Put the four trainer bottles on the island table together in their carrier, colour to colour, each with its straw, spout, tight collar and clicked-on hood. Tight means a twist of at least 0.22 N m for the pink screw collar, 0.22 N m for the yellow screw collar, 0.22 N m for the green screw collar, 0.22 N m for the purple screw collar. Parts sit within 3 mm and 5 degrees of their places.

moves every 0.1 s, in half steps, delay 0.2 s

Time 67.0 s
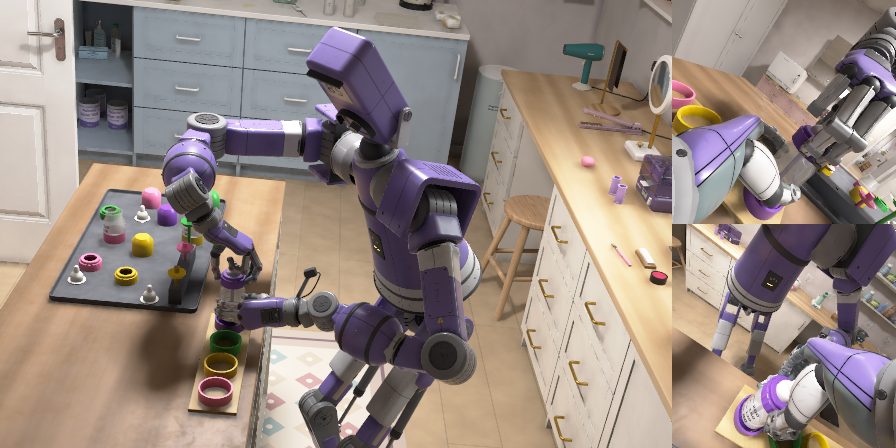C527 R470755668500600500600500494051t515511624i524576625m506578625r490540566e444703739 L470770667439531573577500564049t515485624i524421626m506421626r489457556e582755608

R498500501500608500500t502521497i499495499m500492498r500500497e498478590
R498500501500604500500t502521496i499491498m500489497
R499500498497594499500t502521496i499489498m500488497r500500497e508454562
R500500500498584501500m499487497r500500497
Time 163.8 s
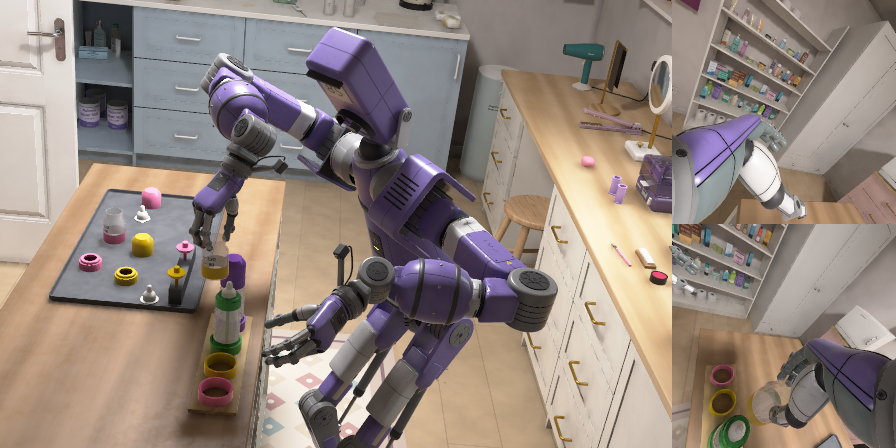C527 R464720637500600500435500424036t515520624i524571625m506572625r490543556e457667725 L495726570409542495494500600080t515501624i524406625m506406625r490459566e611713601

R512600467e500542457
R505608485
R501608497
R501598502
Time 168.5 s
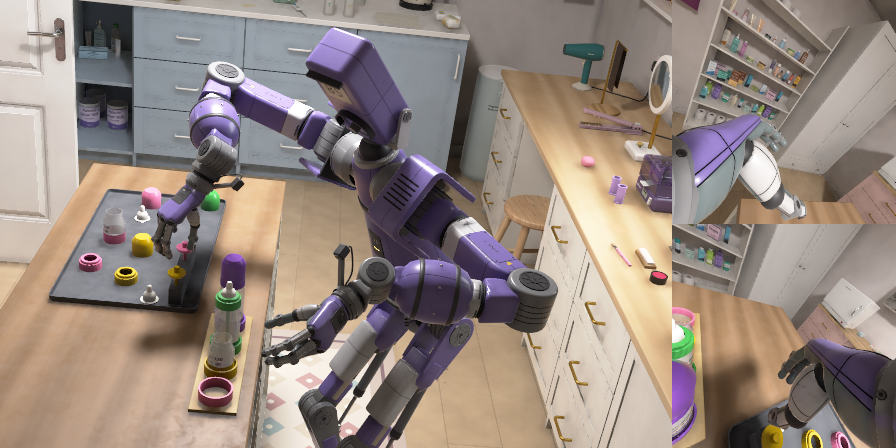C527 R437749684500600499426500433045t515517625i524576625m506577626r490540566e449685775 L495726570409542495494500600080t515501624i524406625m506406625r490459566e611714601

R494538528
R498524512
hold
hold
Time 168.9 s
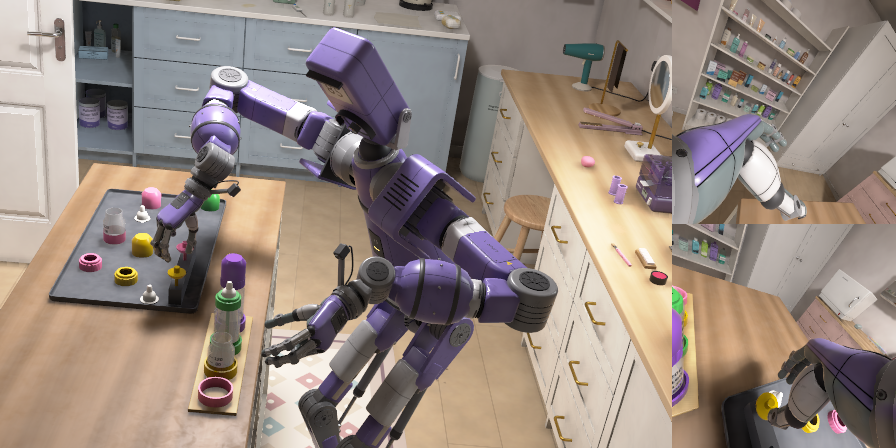C527 R435757692500600500425500434045t515517625i524576625m506577626r490540566e451690782 L495726570409542495494500600080t515501624i524406625m506406625r490459566e611714601

hold
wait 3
R500508500t500506500i500495500m500495500
R500518500
R500520500t500506500i500495500m500495500
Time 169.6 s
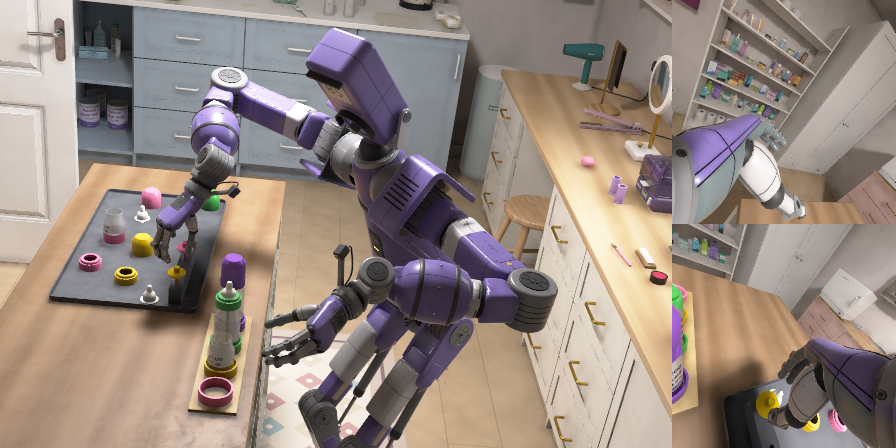C527 R435758692500600500425500434043t515518625i524575625m506576626r490540566e451690782 L495726570409542495494500600080t515501624i524406625m506406625r490459566e611714601

R500520500t500505500i500495500m500494500
R500518500t500505500i500495500m500495500
R502516499t500505500i500495500m500494500
R500516500t500506500i500495500m500494500
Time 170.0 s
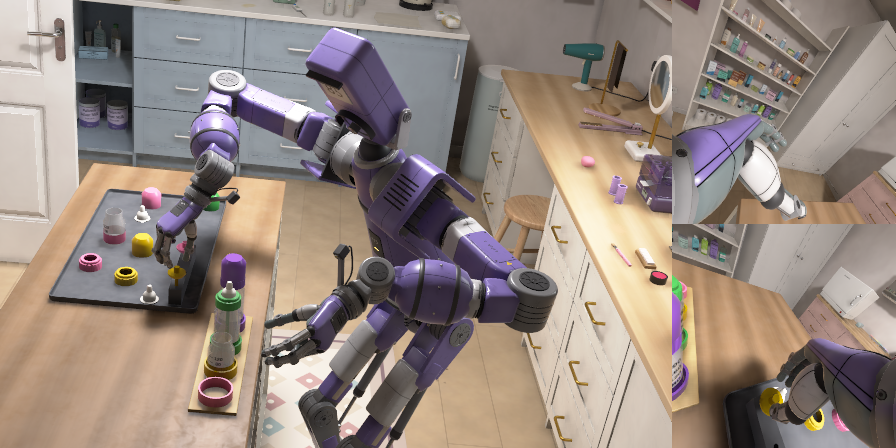C527 R435762692500600500425500434029t515525625i524568625m506568626r490540566e450692781 L495726570409542495494500600080t515501624i524406625m506406625r490459566e611714601

R500514500t500506500i500495500m500494500
R500512500t500505500i500495500m500494500
R500510500t500506500i500495500m500494500
R500510500t500506500i500495500m500494500
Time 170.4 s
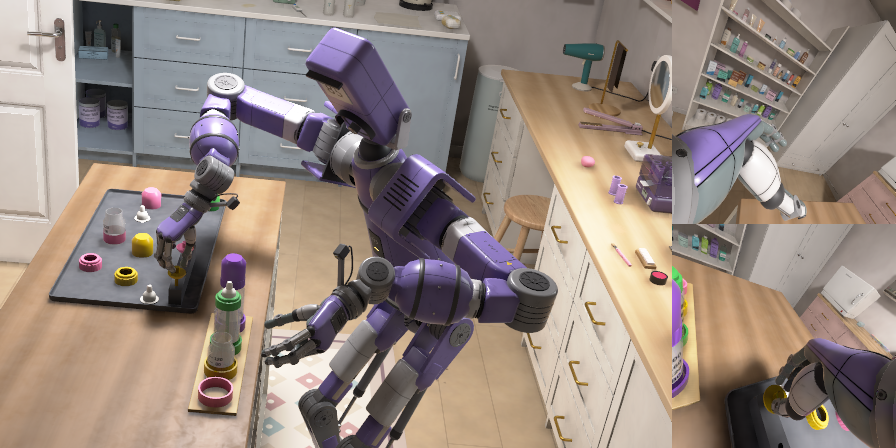C527 R435765692500600500425500434015t515531625i524562625m506561626r490540566e450694781 L495726570409542495494500600080t515501624i524406625m506406625r490459566e611714601

R500506500t500506500i500495500m500494500
R500504500t500501499i500495500m500499499
Ri500495500
Ri500494500
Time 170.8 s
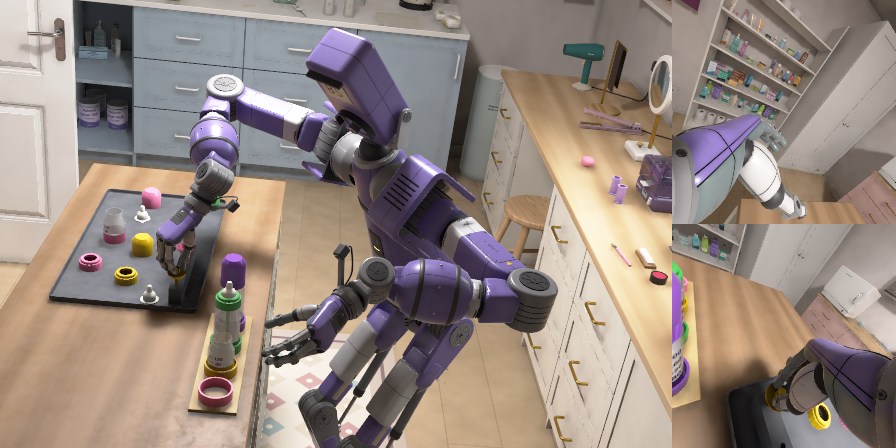C527 R435766692500600500425500434008t515534625i524556626m506557626r490540566e450695781 L495726570409542495494500600080t515501624i524406625m506406625r490459566e611714601

Rt500506499i499499499m500497499
Rt501512497i499498498m500494498r500500498
Rt501517495i498496497m499492497r500500497
Rt501517495i498494498
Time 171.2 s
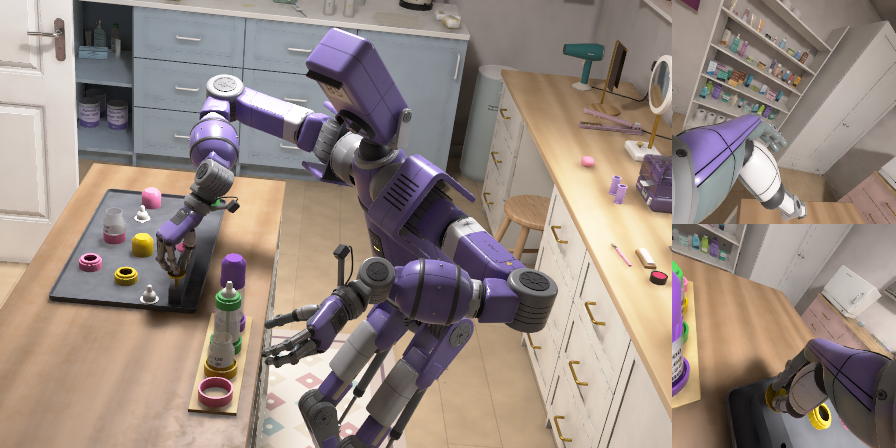C527 R435767692500600500425500434006t516535625i524555625m507557625r490540565e450695780 L495726570409542495494500600080t515501624i524406625m506406625r490459566e611714601

Rt501515495i498494498r500500497
R500496500m500491496r500500497
R500478500i499493497e502484504
R500454500r500500497e509470505
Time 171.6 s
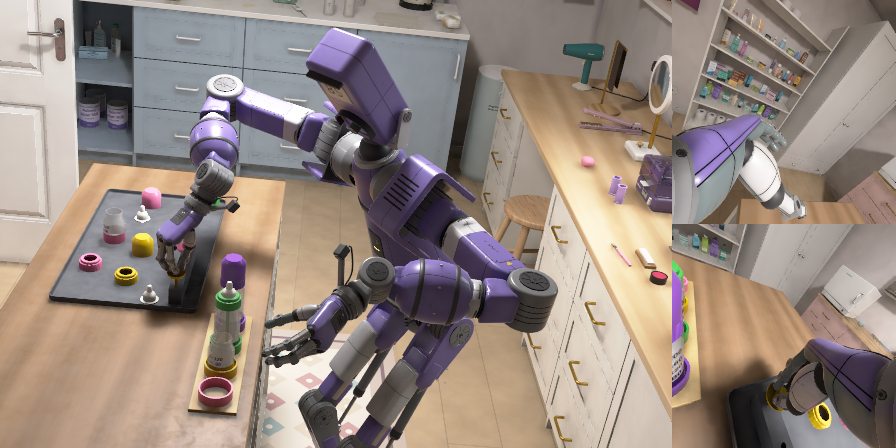C527 R435766692500600500425500434004t516537624i523555625m506557625r490540561e450695781 L495726570409542495494500600080t515501624i524406625m506406625r490459566e611714601

R499428498
R501410493t500514495r500501497
R506408474500498500500
R512418450500496500500
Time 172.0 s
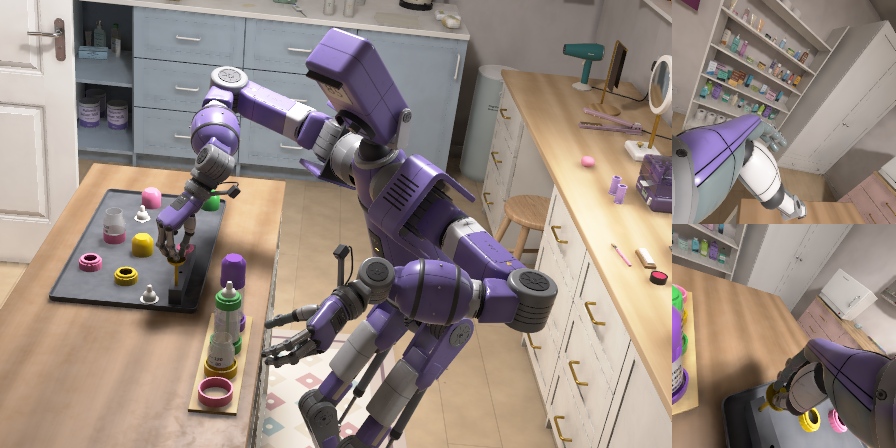C527 R435752692500600500425500434004t516537625i524554625m506557625r490540559e452687782 L495726570409542495494500600080t515501624i524406625m506406625r490459566e611714601

R515440427500490500500i498494498r500501499e491452430
R520464412502484499500
R523484404500482500500
R526498401498484501500r500501499
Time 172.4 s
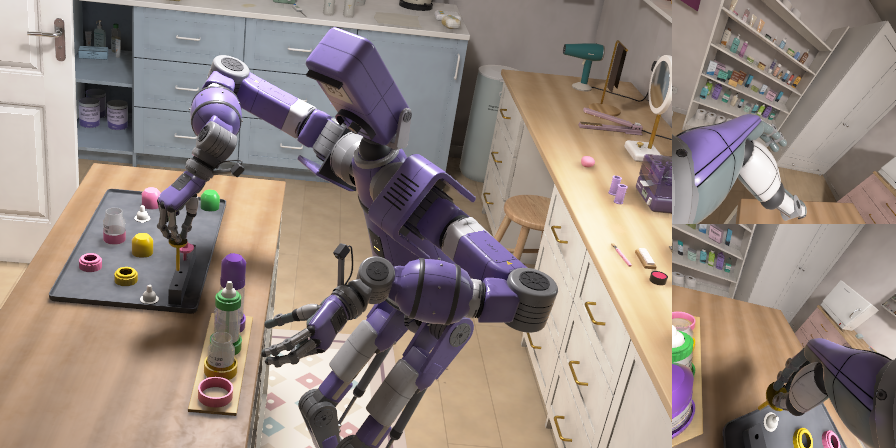C527 R439739677500600500430500429004t516536624i524555625m506557625r490542557e450678769 L495726570409542495494500600080t515501624i524406625m506406625r490459566e611713601

R531502403498486501500e494488407
R540504408500486500500e501488409
R548504411500484500500e505496412
R553504413498482501500e508502414
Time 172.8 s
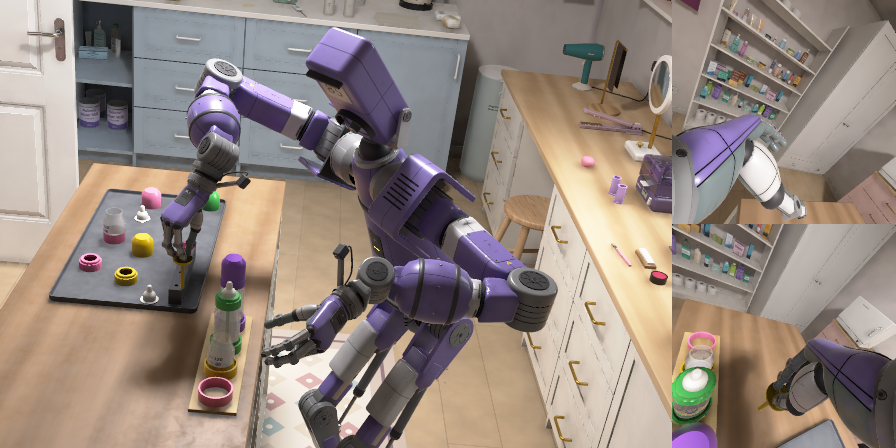C527 R445739656500600501438501421004t516536624i524555625m506557625r490543556e448676748 L495726570409542495494500600080t515501624i524406625m506406625r490459566e611713601

R560504415498480501500e512502419
R564504419498480501500e516502424
R562502429498482501500
R559502439498482501500
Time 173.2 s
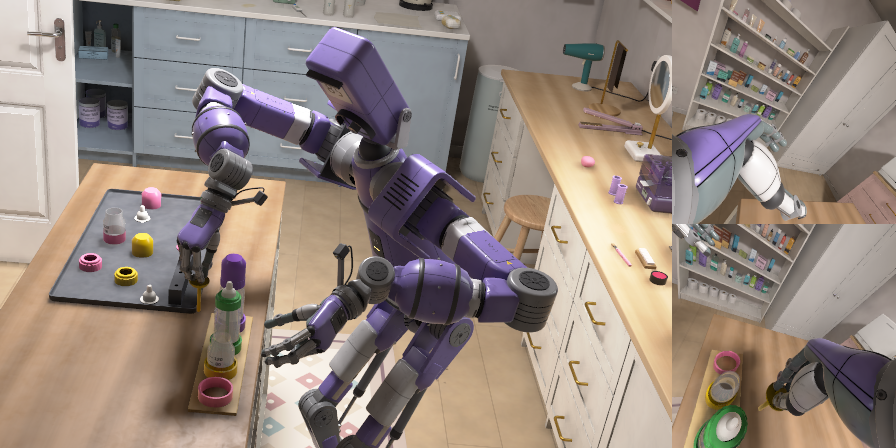C527 R458740637500600500450500413004t516536624i524555625m506557625r490543556e451676730 L495726570409542495494500600080t515501624i524406625m506406625r490459566e611713601

R550504453500486500500
R533502469500492500500
R515500485
R505500496t499514495
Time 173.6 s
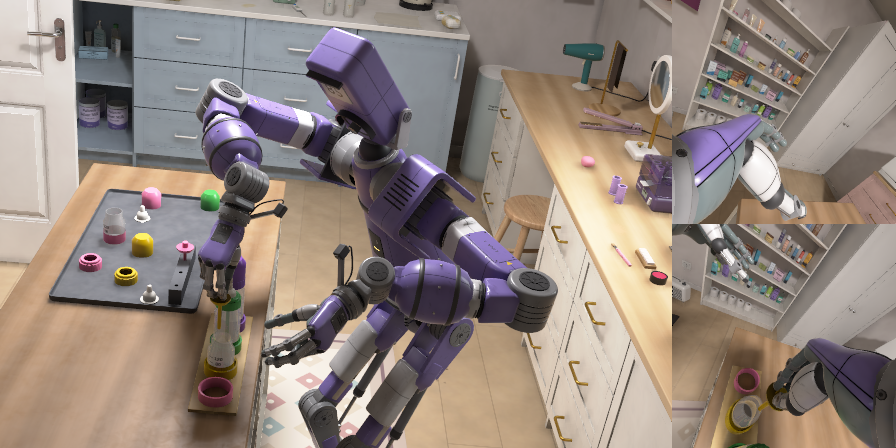C527 R468740627500600501459500409004t516536624i524555625m506557625r490543556e454677719 L495726570409542495494500600080t515501624i524406625m506406625r490459566e611713601

hold
hold
hold
hold
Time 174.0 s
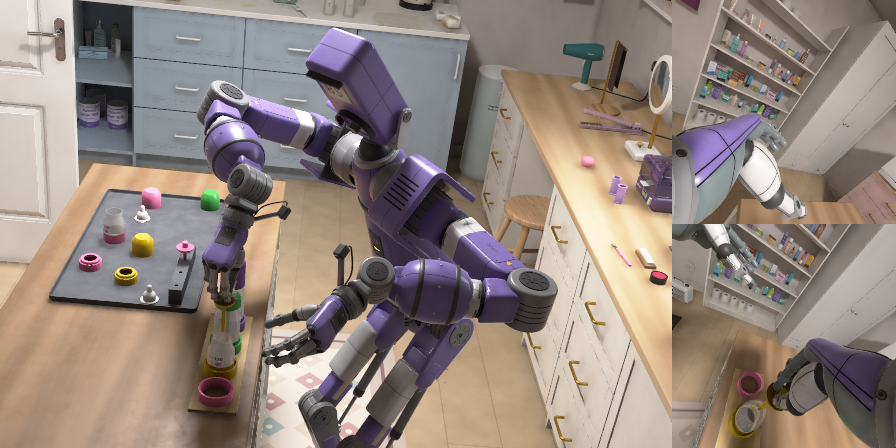C527 R469740626500600500460500409004t515536624i524554625m506557625r490543556e455678719 L495726570409542495494500600080t515501624i524406625m506406625r490459566e611714601

hold
R498514501
R498532501e498508496
R498550501
R500560500
R500560500
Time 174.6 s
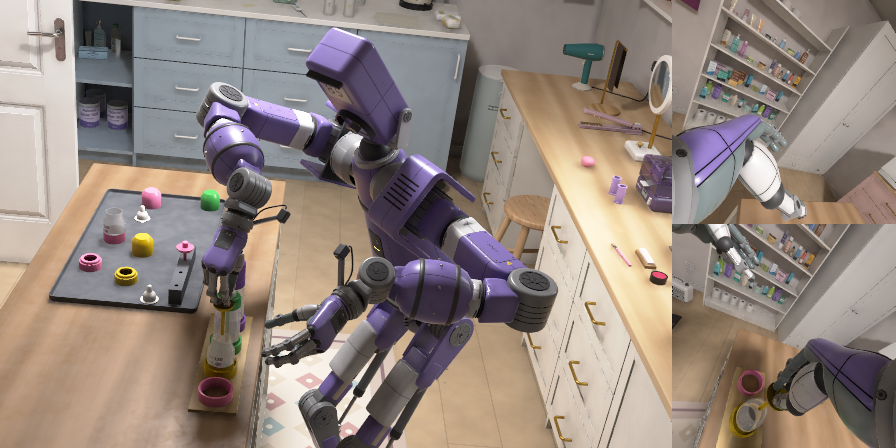C527 R469744626500600500459500409004t515536624i524554625m506557625r490543556e454680718 L495726570409542495494500600080t515501624i524406625m506406625r490459566e611713601

R502552499
R500544500
R500536500
R500526500e500508496
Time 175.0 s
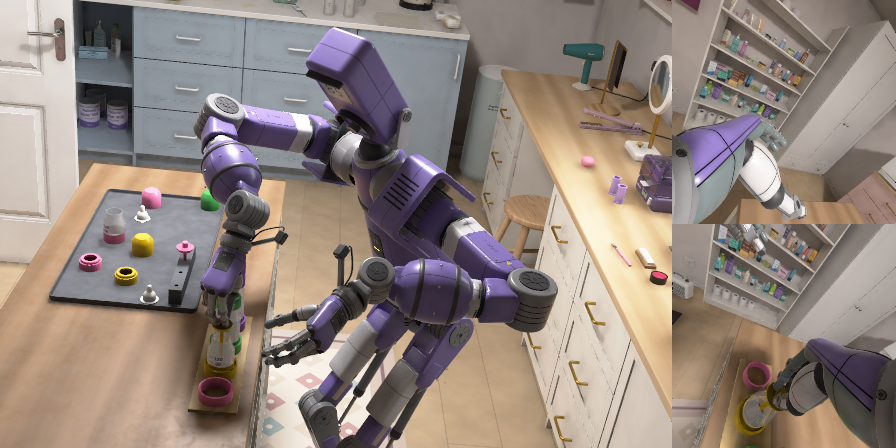C527 R469758626500600500460500409004t515536624i524554625m506557625r490543556e453687716 L495726570409542495494500600080t515501624i524406625m506406625r490459566e611713601

R500520500
R500510500
hold
hold
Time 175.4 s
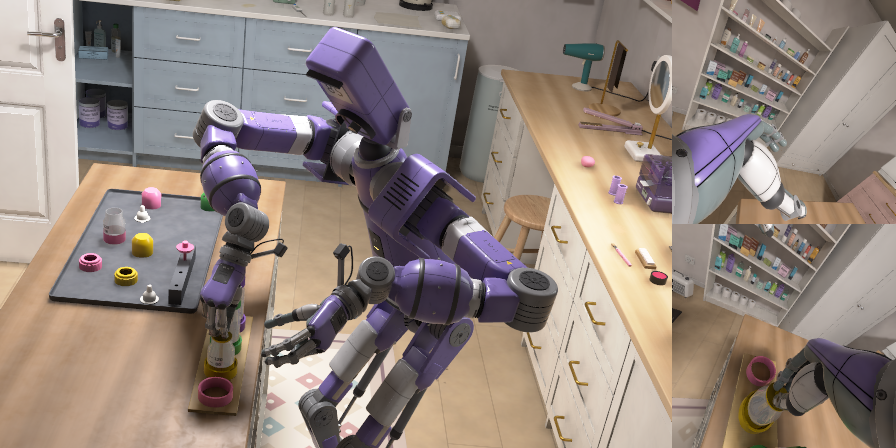C527 R469762626500600500460500409004t515536624i524554625m506557625r490543556e453689715 L495726570409542495494500600080t515501624i524406625m506406625r490459566e611713601

R500498500t499507498i499497499m500496499
Rt500499500i500499500m500499500
R500498500i500501500m500501500
Rt500499500i500502500m500502500
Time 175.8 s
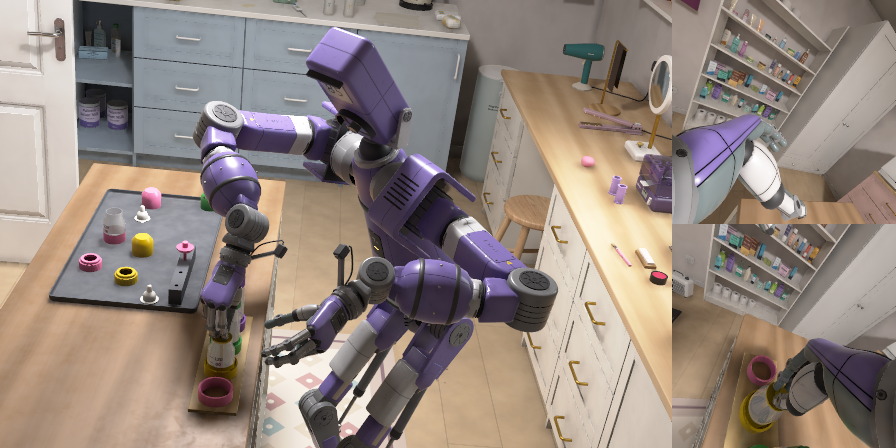C527 R469762626500600500460500409007t515535625i524555626m506557626r490543556e453688715 L495726570409542495494500600080t515501624i524406625m506406625r490459566e611713601

Rt500499500i500503500m500503500
R500494500t500498500i500503500m500503500
R500474500t500492499i500510499m500508499r500499504
R498448501t500488500i500514500m500512500r500499505
